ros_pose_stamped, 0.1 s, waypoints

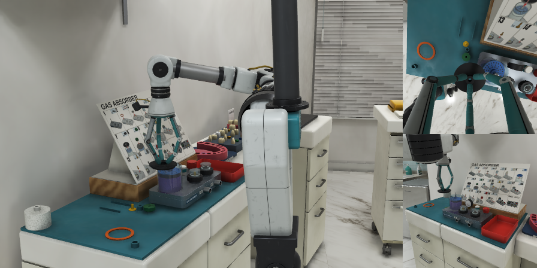R 392 -454 180, 0 -1 -100, -53 -84 1, 18, tips 0 -15 199, 13 8 199, -14 8 199. Base. Camera -52 1100 665, 19 -95 -24, -98 -20 -1
pose: {position: {x: 0.3918, y: -0.4541, z: 0.1801}, orientation: {x: 0.960, y: -0.278, z: 0.000, w: 0.003}}
gripper: {position: 0.0176}
thumb: {thumb_x: 0.0000, thumb_y: -0.0145, thumb_z: 0.1988}
index: {index_x: 0.0127, index_y: 0.0081, index_z: 0.1990}
middle: {middle_x: -0.0139, middle_y: 0.0078, middle_z: 0.1992}
base: {forward: 0.0000, left: 0.0000, turn_left: 0.000}

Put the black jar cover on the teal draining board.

pose: {position: {x: 0.3920, y: -0.4235, z: 0.1515}, orientation: {x: 0.961, y: -0.275, z: 0.000, w: 0.000}}
gripper: {position: 0.0027}
thumb: {thumb_x: 0.0000, thumb_y: -0.0041, thumb_z: 0.1955}
index: {index_x: -0.0017, index_y: 0.0002, index_z: 0.1931}
middle: {middle_x: 0.0010, middle_y: -0.0017, middle_z: 0.1931}
base: {forward: 0.0000, left: -0.0006, turn_left: 0.000}
